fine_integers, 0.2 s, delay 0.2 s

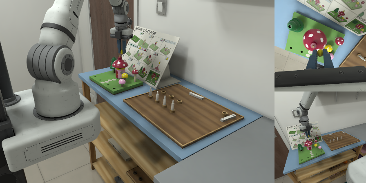R 527 336 988, 0 0 -100, 51 -86 0, 15. Base. Camera -125 -709 1342, 53 73 -44, 81 -58 1
52743,33640,98778,30265,8341,68,1482,0,0,0

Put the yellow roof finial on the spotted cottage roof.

52592,35926,98081,30178,8876,104,48,17,1,-1
